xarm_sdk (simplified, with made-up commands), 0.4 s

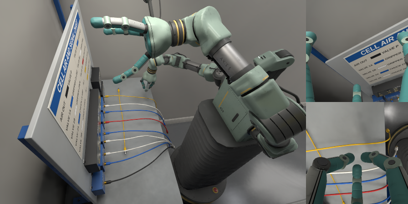R 462 -392 975, 18 -3 -98, -73 66 -15, 15, tips 0 -14 146, 14 8 146, -14 8 146. L 656 41 1535, 98 0 -18, 0 -100 0, 142, tips 0 82 147, 71 -41 147, -71 -41 147. Base. Camera 639 403 1732, -19 -65 -74, -98 20 8
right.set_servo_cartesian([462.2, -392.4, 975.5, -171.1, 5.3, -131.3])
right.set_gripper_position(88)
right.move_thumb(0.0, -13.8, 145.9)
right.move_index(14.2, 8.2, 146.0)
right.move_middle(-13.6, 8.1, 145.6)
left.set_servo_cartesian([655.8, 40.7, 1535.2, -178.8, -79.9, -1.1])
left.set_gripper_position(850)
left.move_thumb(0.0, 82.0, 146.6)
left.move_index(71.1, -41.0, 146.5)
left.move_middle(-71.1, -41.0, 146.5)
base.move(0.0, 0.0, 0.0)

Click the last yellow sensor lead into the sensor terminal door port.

right.set_servo_cartesian([538.4, -403.5, 966.0, -159.3, 1.3, -147.2])
right.set_gripper_position(90)
right.move_thumb(0.0, -15.8, 146.9)
right.move_index(13.3, 7.8, 146.6)
right.move_middle(-13.3, 8.1, 146.7)
left.set_servo_cartesian([654.9, 40.4, 1535.7, -179.3, -80.0, -0.7])
